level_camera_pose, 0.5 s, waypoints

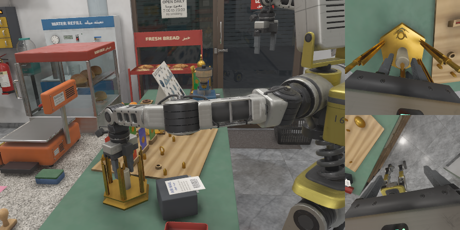R 402 187 1311, 0 100 0, 76 0 65, 110. L -190 511 863, 1 100 0, 66 0 75, 47. Base. Camera 603, -2 34 94, 100 5 0
R600547578500600500576500565110 L452628466501600500566500575047 B500500500

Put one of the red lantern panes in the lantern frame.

L452622466501600500566500575047
